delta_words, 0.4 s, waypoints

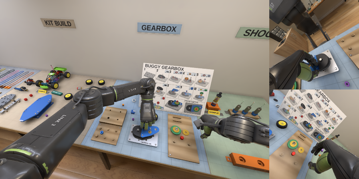R 316 512 290, 0 100 -1, 21 1 98, 30, tips 15 25 124, 24 69 126, 6 69 125, -10 40 66, -21 39 59. L 49 559 361, 2 100 1, 2 -1 100, 12, tips 15 -34 124, 24 -60 126, 6 -62 126, -10 -40 66, -22 -39 60. Base. Camera 626, 0 65 76, 100 0 0

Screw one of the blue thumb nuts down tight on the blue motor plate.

R right 0 tipaway 0 open 1t500500500i500500500m500500500r500500500l500500500 L tipaway 1 cw 46 close 4t500498499i500501500m500504500r500500499l500500500 B500500500
